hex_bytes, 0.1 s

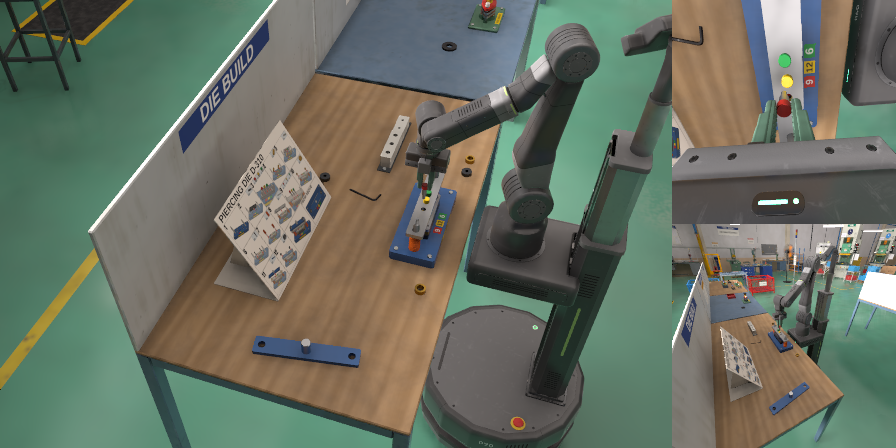R 224 1314 1419, 0 100 1, 95 0 -32, 17. Base. Camera 1493, -1 72 70, 100 2 0

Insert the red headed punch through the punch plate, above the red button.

7D2818847800800800FFF800800800
